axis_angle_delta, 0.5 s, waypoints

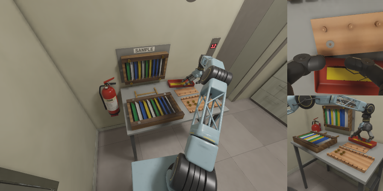R 842 -488 83, 0 1 -100, 5 100 1, 31, tips 0 -28 158, 30 125 157, 0 26 160, -30 124 157. Base. Camera 21 191 795, 71 -10 -70, -15 -99 0

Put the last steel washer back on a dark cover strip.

position: 0.3 -1.1 -8.0; rotation: -0.07 0.01 1.00 5.3; gripper: 3.1; thumb: 0.0 0.2 0.0; index: 0.0 -0.1 0.1; middle: 0.0 -0.2 0.0; ring: 0.0 -0.1 0.1
base: 0.0 0.0 0.0
